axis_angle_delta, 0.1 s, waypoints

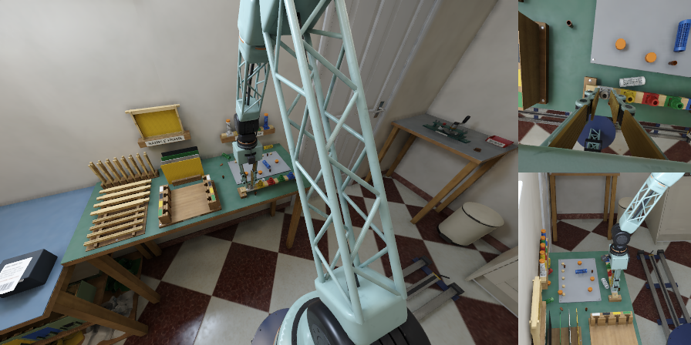R 693 -15 65, 0 0 -100, 0 -100 0, 28. Camera 59 179 710, 70 -28 -66, -37 -93 0

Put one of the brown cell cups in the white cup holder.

position: -0.9 -0.5 1.8; rotation: -0.17 0.98 0.04 0.1
